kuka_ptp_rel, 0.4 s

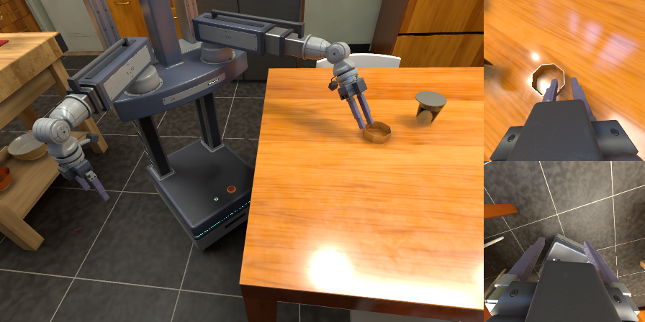R joints 50 5 5 0 -90 18, 314 -484 779, 0 0 -100, -93 -38 0, 80. L joints 18 50 53 18 -52 -28, 688 309 839, 66 -5 -75, -8 -100 0, 27. Torso joints 528. Camera 1047 -416 1416, -60 39 -70, 61 79 -7

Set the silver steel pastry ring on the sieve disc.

L: PTP_REL {A1 -1.79, A2 21.9, A3 21.8, A4 -5.98, A5 -7.90, A6 4.78}
